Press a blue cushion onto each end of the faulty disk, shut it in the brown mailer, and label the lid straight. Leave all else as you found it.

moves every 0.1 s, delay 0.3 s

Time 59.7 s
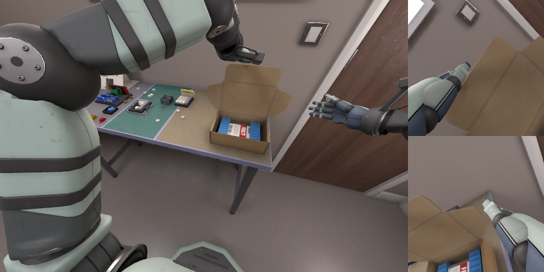C545 R577555334413520546550537578025t547587563i523621581m503628586r485622582e573509244 L528543363513597522449525418025t547413563i523379581m503371585r485378582e455515292 E516545

L495519487505500497500
L494519482507500495500
L495520482509500494500
L495523483509500494500i500501501e475507507
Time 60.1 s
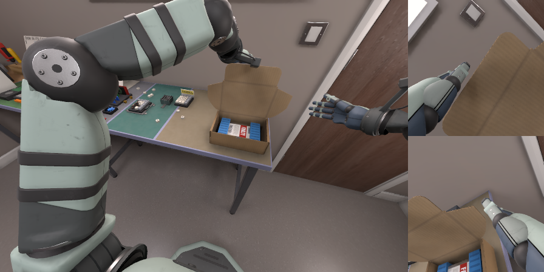C545 R577555334413520546550537578025t547587563i523621581m503628586r485622582e572509244 L530547370516595527450531419025t546413563i523379581m503371585r485378582e455518295 E516545

L496527485509500494500r500501501
L496531487509500495500r500501502
L497534489508500496500i500504505m501502502r500503505
L497538491506500497500i500507509m500502504
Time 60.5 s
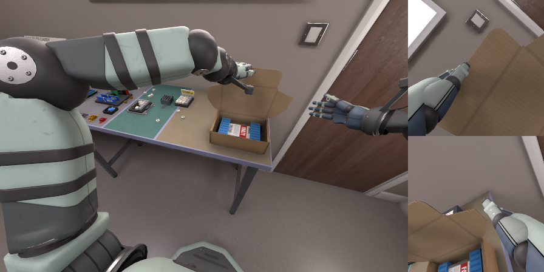C545 R578555334413520546550537578025t547587563i523621581m503628586r485622582e573509245 L529555363525588541454548425028t546413563i523376576m503369583r485376579e441519298 E516545

L497538492502500499500m500504506r500506508
L497535494496500503500i499509512m500506508r500507510
L497524495493500504500i499507508m500505507r499507509
L496517491493500504500i499506506r500506507
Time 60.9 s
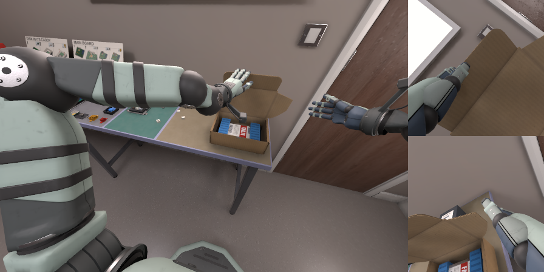C545 R578555335413520546550537578025t547587563i523621581m503628586r485622582e573510246 L529561359534577554460564435031t546413563i523374573m504366578r485371572e439521300 E516545

L495515491491500505500m500501500r500505505
L496516494488500508500m500499498r500503502
L498515502485500510500i500499499r500502501
L501512510483500510500i500496496m500499498
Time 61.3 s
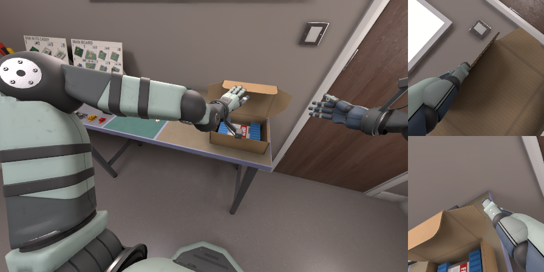C545 R578555334413520546550537578025t547587563i523621581m503628586r485622582e573509244 L527572355532580551458560432024t546413563i523382584m504372587r485380584e439522300 E516545

L501507511486500508500i500496496m500499498r499501499
Li500497497m500499498r499499498
Lr500498496
Lm500499498r500496495
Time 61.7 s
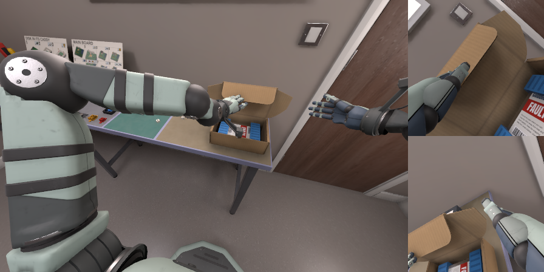C545 R578555334413520546550537578025t547587563i523621581m503628586r485622582e573509245 L526578355522591535452541423023t546413563i522383584m504372587r486383587e441522301 E516545

Lm500499498
Lm499499498r500496495
Lm499499497
R503504507500494500500 L494501490492500504500m499499497
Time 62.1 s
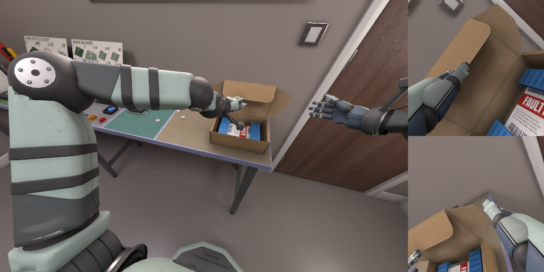C545 R578555334413520546550537578025t547587563i523621581m503628586r485622582e573509244 L526578356518594530450535421025t546413563i522380581m504371586r485383588e443522301 E516545

R509511518500484500500 L485503475482500511500m499499497r500497496
R513517526499478500500e555547531 L483508468477499514500m499499496e504494494
R514518526500478500500e557558529 L488515470476499515500m500498497
R511513524501482500500e547560525 L493522476479500513500m500500499
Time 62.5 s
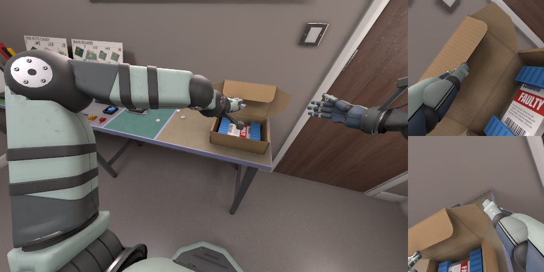C545 R579557338409520537542537583025t547587563i523621581m503628586r485622582e580514249 L524579351512597519448523418025t546413563i522380581m503371586r486382586e443521300 E516545

R505507522501489500500e530550521 L501528487484500510500m501501502
R497502521501495500500e514537519 L506533495489500506500
R491500520500498500500e503525517 L508533501493500504500
R489499518e498519516 L506529503496500503500
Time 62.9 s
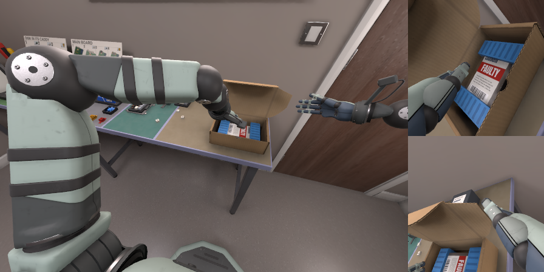C545 R583563346403520513520538591025t547587563i523621581m503628586r485622582e596532257 L519586341495600493447491416026t546413563i522380581m503370584r486382586e445520299 E516545

R489498517 L504523504498500501500
R486499511501501500500 L501517503
R482499497501504500500 L499509502
R479498483500508500500 Lr498497497
